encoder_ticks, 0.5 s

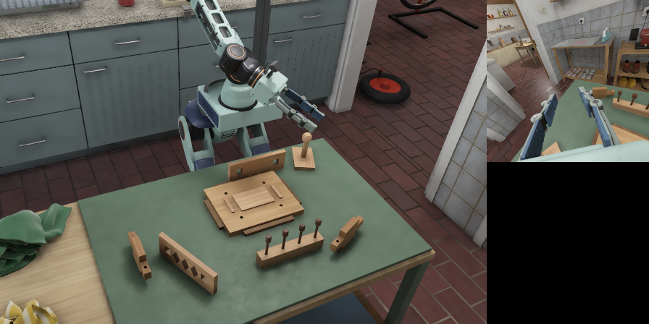R joints 116 30 102 126 52 31 79, 514 -15 272, 72 56 -41, 62 -78 2, 53. Torso joints 219. Base. Camera 1416 -725 1017, -68 38 -63, 44 90 6
3371,2392,3211,3486,2640,2404,2946,53,219,0,0,2048

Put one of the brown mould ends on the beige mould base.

3107,2398,3244,3536,2811,1775,3084,53,219,0,0,2048
